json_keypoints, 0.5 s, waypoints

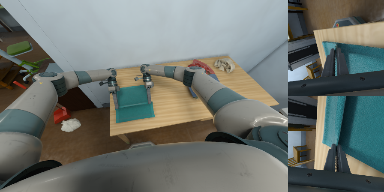R 491 -112 843, -72 -1 -69, 69 1 -72, 4. L 485 149 843, -73 -2 -69, 69 1 -73, 6. Base. Head -9 57. Camera 126 -10 1524, 53 -8 -84, -15 -99 0
{"right": {"points": [577.1, -111.3, 926.5, 482.2, -112.1, 852.1, 499.0, -111.9, 834.6]}, "left": {"points": [572.1, 150.7, 925.3, 493.7, 148.7, 833.5, 476.2, 148.4, 852.1]}, "base": [0.0, 0.0, 0.000], "head": [-0.151, 1.001]}

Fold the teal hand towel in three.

{"right": {"points": [588.2, -111.2, 909.3, 489.9, -112.1, 839.6, 503.8, -111.9, 823.4]}, "left": {"points": [583.2, 150.9, 908.3, 500.2, 149.0, 820.6, 482.8, 148.7, 841.3]}, "base": [0.1, 0.0, 0.000]}
